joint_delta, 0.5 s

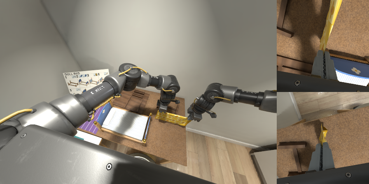R joints 85 34 -115 98 -63 -8 65, 495 -268 177, 0 0 -100, -100 4 0, 2. L joints 79 -13 -107 62 -72 -3 -106, 503 -61 176, 0 0 -100, -100 3 0, 2. Torso joints 907. Base. Camera 125 20 818, 62 17 -77, 26 -97 0

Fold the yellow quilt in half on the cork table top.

R490537498642482429592498 L505523496677492453647498 T501 B500500500
